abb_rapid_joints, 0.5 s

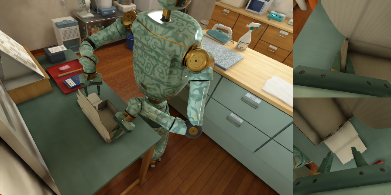R joints 56 37 -60 117 104 -125 47, 418 -145 99, 7 7 -100, 90 -43 3, 54. L joints 32 32 -63 118 24 -96 96, 470 125 32, 71 -1 -70, -2 -100 -1, 9. Torso joints 326. Base. Camera 712 505 785, -54 -45 -71, -73 68 12
T_ROB_R: MoveAbsJ [56.2,36.9,-60.1,117.3,103.9,-125.4,46.8], vmax, fine, tool0;
T_ROB_R: g_MoveTo 54.1;
T_ROB_L: MoveAbsJ [32.5,32.4,-62.9,117.7,24.3,-95.8,95.7], vmax, fine, tool0;
T_ROB_L: g_MoveTo 9.0;
Set_torso [325.5];
Set_base [0.0,0.0,0.0];

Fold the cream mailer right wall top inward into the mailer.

T_ROB_R: MoveAbsJ [40.9,48.1,-47.7,117.7,79.7,-103.8,74.7], vmax, fine, tool0;
T_ROB_R: g_MoveTo 9.6;
T_ROB_L: MoveAbsJ [32.5,32.7,-64.0,116.6,21.8,-93.4,95.6], vmax, fine, tool0;
T_ROB_L: g_MoveTo 0.0;
Set_base [0.0,0.1,0.0];
